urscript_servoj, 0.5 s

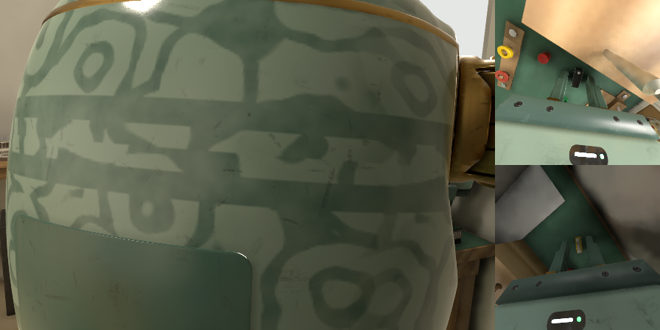R joints 97 21 -105 48 -103 65 -8, 720 -202 32, 30 11 -95, 32 -95 -1, 32. L joints 80 19 -72 70 103 -112 -34, 595 123 19, 0 0 -100, 88 -47 0, 34. Torso joints 240. Base. Camera -308 -167 389, 89 38 -24, 39 -92 -1
servoj([1.6956, 0.3581, -1.8368, 0.8366, -1.7915, 1.1404, -0.1419]) # right
rq_move(182) # right
servoj([1.3900, 0.3304, -1.2591, 1.2273, 1.7976, -1.9600, -0.5910]) # left
rq_move(176) # left
set_torso([0.240])
set_base([0.000, 0.000, 0.0000])

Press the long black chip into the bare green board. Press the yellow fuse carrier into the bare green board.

servoj([1.6773, 0.3514, -1.8336, 0.8186, -1.7894, 1.1252, -0.1466]) # right
rq_move(255) # right
servoj([1.3879, 0.3329, -1.2626, 1.2346, 1.7881, -1.9577, -0.5871]) # left
rq_move(255) # left
set_base([0.000, 0.000, -0.0003])
